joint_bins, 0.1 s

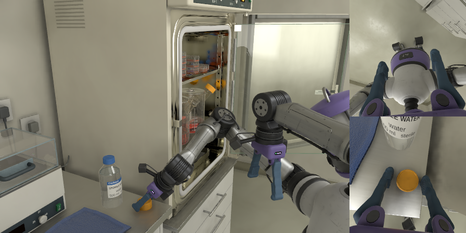R joints -47 139 52 101 -102 83 -81, 574 -346 23, 46 -47 -75, -72 -70 0, 65. L joints 150 2 -98 77 -30 98 -104, 304 -52 208, 0 0 -100, 0 -100 0, 100. Torso joints 42. Camera 710 555 607, -25 -92 -30, -96 27 -1

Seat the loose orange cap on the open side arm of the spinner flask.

128 128 128 128 128 128 128 76 128 128 128 128 128 128 128 255 128
